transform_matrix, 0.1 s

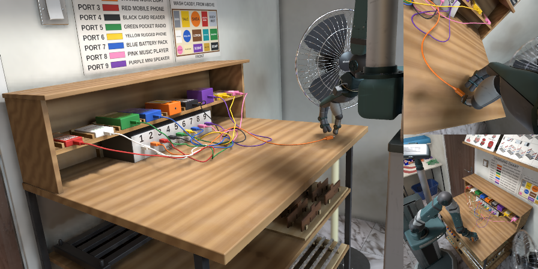R 280 383 812, 2 -1 -100, 51 86 0, 21, tips 15 29 124, 24 65 126, 6 65 126. Base. Camera -840 6 1117, 75 61 -25, 61 -79 -8
matrix: -0.861 0.508 0.015 0.280 0.508 0.861 -0.005 0.383 -0.016 0.003 -1.000 0.812; gripper: 0.021; thumb: 0.015 0.029 0.124; index: 0.024 0.065 0.126; middle: 0.006 0.065 0.126
base: 0.000 0.000 0.000

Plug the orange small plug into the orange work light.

matrix: -0.861 0.508 0.016 0.276 0.508 0.861 -0.003 0.383 -0.015 0.005 -1.000 0.796; thumb: 0.015 0.028 0.125
base: 0.000 0.000 0.001
